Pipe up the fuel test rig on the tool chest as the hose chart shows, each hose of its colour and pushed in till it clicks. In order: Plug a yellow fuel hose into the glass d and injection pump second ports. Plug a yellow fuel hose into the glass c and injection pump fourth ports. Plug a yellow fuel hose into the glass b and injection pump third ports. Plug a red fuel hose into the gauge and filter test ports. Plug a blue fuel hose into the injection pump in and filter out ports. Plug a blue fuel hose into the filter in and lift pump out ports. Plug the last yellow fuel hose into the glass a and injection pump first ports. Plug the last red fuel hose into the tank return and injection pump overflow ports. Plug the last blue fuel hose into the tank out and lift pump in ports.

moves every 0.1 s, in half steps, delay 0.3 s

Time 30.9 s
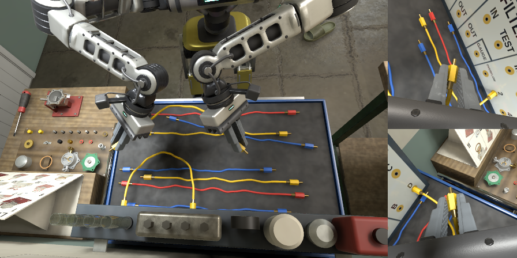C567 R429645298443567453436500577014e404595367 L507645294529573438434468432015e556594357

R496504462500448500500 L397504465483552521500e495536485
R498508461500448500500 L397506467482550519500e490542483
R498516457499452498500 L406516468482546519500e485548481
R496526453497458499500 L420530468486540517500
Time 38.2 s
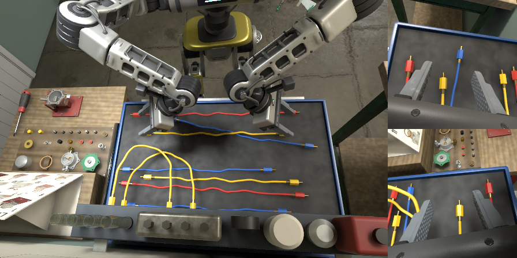C567 R438666322426567496494500600059e421599355 L547666316570569485484495401060e566598356

L500500500
R500498500500500500500
R499500498500500500461 L500500500500500500461
R497510499 L499510498e496500500
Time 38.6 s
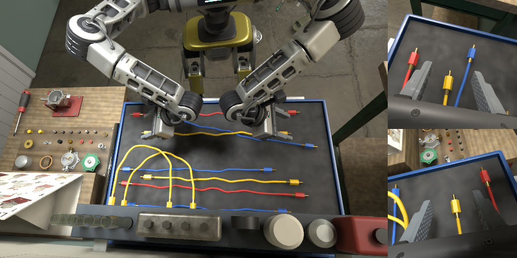C567 R438673323426567505506500600059e422604352 L548673317574567497495500400060e562605353

R496522500 L497522499e492506497
R493534499 L496534500498500501500
R493542499 L496540500
R496540500 L496534502
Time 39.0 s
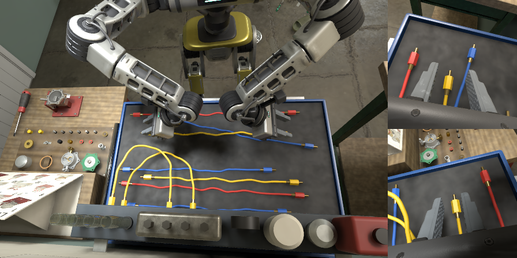C567 R438673323426567505506500600020e422604352 L548673317574567497495500400027e561605353

R497530499 L499522503
R500520500 L501514506
R500512500 L501510508
L500510504
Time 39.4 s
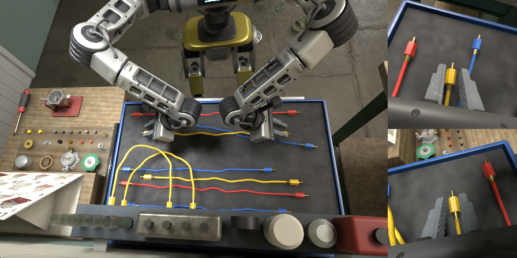C567 R437681323426567505506500600020e422609350 L547681317574567496495500400021e560609351

L500512500
L501508497
hold
L500502500
